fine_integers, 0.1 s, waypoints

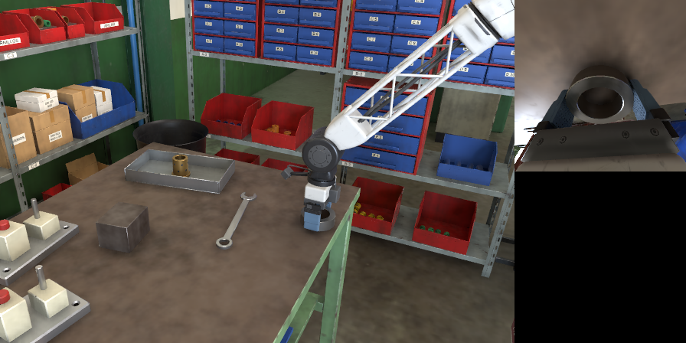R 697 43 901, 0 0 -100, 0 -100 0, 86. Camera 434 1012 1506, 37 -82 -44, -91 -42 3
69653,4255,90095,31414,15,25,8556

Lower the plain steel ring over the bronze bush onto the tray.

71064,4184,95473,31409,38,71,7553
